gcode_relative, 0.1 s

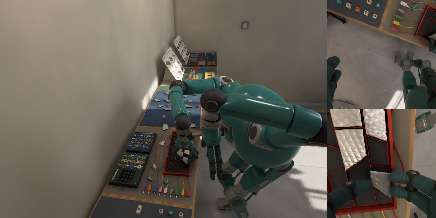R 415 152 34, -3 0 -100, -95 31 3, 23, tips 0 -21 129, 12 19 130, -12 19 130. L 368 378 266, 0 0 -100, 0 -100 0, 126, tips 0 75 145, 12 -74 147, -12 -74 147. Base. Camera 535 865 786, -4 -85 -52, -99 9 -8

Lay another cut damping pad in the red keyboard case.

T1 G91 G1 X0.0 Y0.0 Z0.0 A0.0 B0.0 C0.4 S8.4
